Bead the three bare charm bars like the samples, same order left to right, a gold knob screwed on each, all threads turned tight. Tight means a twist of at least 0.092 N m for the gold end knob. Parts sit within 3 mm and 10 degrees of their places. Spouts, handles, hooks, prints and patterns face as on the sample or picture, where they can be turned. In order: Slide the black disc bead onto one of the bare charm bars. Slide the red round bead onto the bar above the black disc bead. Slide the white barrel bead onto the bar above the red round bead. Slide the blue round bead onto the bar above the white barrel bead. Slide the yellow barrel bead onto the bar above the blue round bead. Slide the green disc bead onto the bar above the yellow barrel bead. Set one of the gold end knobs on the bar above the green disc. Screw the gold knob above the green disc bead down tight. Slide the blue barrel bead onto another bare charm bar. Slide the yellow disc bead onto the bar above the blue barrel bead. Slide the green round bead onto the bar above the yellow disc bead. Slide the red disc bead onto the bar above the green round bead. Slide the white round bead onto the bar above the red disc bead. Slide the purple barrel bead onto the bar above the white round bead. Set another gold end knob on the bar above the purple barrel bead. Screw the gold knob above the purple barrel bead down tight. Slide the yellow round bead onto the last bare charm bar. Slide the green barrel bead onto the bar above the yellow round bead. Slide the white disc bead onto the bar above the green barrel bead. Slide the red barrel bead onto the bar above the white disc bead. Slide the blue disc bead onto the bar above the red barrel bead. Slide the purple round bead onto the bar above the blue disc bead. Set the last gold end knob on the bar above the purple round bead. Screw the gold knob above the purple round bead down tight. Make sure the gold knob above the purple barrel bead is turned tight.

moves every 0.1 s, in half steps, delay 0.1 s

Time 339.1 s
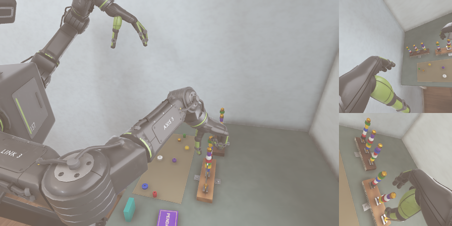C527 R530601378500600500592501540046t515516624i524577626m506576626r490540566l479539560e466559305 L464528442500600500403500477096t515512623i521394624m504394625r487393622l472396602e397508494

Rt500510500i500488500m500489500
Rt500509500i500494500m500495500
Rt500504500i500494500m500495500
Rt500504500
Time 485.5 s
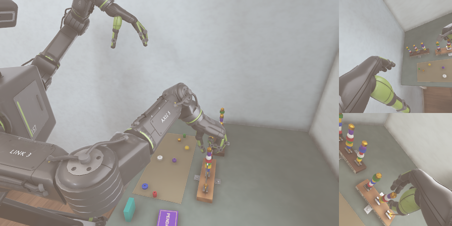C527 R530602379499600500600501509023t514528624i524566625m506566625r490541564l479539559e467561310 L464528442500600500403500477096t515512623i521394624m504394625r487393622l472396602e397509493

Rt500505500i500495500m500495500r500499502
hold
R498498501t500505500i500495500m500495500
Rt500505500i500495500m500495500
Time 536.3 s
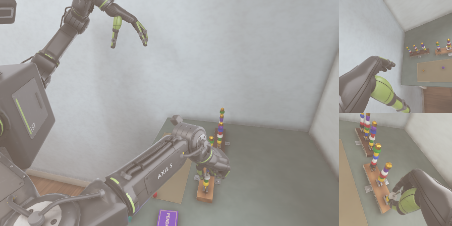C527 R526614363488598514592506540010t514530624i515564625m506544570r490541562l478539556e458567290 L464528441500600500403500477096t515512623i521394624m504394625r487393622l472396602e397508494

Rt500497500
Rm500500502r500500502l500500502
Rt501499500m500499503
Rm500499503r500500502
Rm500500502r500500502l501500501
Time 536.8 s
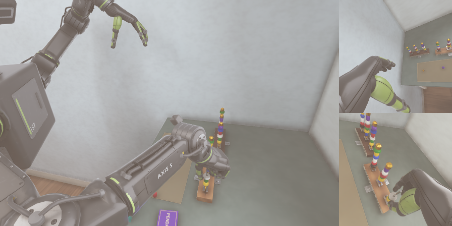C527 R526614363488598514592506540013t515527624i515567625m506543572r490541564l478539558e458567290 L464528441500600500403500477096t515512623i521394624m504394625r487393622l472396602e397508494

Rm500501502l501500501
R498494501r500499501
R498470501
R496444500t500501500i500499500
R485426499t500504499i500496499m500500499r500500499
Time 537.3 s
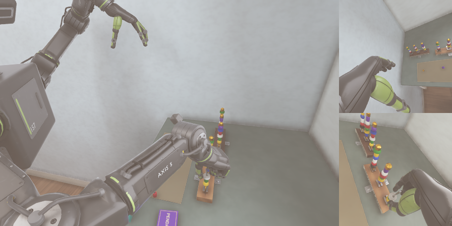C527 R526610363488598514592506540014t515527624i515567625m506544574r490540566l479539559e458565290 L464528441500600500403500477096t515512623i521394624m504394625r487393622l472396602e397508494

R470424501t500503500i500497500m500500501r500500501
R440454499t500503499i500497499m500500499r500500499
R416490498499500498500t500502500m500500498r500500498l500500498
R407516497501500497500t500501500m500500501r500501500l500499500
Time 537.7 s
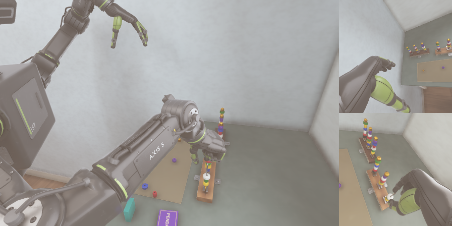C527 R517599363488598514592505540008t515530624i516563625m506544573r490540565l479539559e454562284 L464528442500600500403500477096t515512623i521394624m504394625r487393622l472396602e397508494

R407532497t500501500i500499500m500500499r500500499l500500499e461508453
R409544498502500499500m500500498r500500499l500500499e464508462
R416550498501500497500r500500498e466510468
R425558499501500497500t500498501i499503501m500500502r500500502l500500502
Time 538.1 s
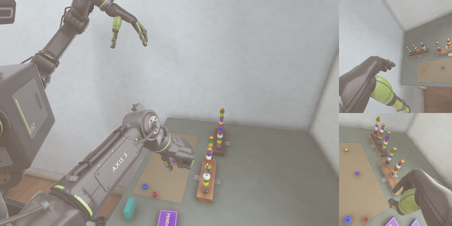C527 R497606362491598515592503539007t515531624i516562625m506544572r490540564l478539558e446563275 L464528441500600500403500477096t515512623i521394624m504394625r487393622l472396602e397508493

R434566499t500502500i499500500m500500502r500500501l501500501
R452564499502500499500i500499500m500499500r500501500l501500500
R470556499t500499500i500500501m500500501r500500501l500500501
R485538499499498498500i500501500
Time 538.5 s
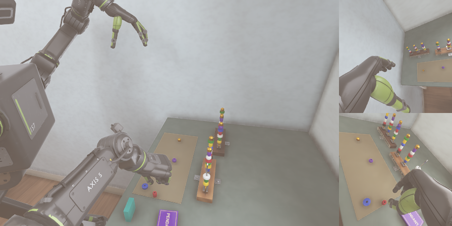C527 R485620362492598516592501539005t515532624i515562625m506543572r490541564l479539558e441568272 L464528441500600500403500477096t515512623i521394624m504394625r487393622l472396602e397508493

R494522500i500501500
R498508501500500500500
hold
hold
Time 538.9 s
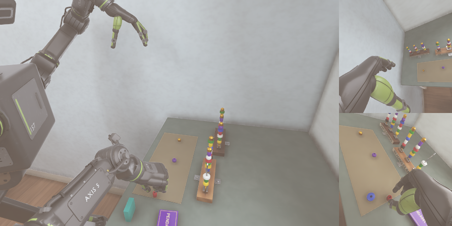C527 R484625362492598516592501540009t515530624i515564625m506544574r490540566l478539560e441570272 L464528441500600500403500477096t515512623i521394624m504394625r487393622l472396602e397508493

R499512503
R499528503
R498532501
R498528501t500505500i500496500
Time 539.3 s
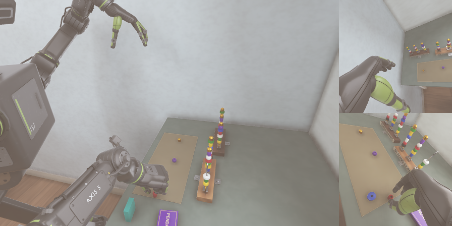C527 R484629362492598516592501540009t515530624i515564625m506544574r490540566l478539560e441572272 L464528441500600500403500477096t515512623i521394624m504394625r487393622l472396602e397508493

R498518501
R498508501t500505500i500496500
R498502501t500504500i500496500
Rt500501500i500499500
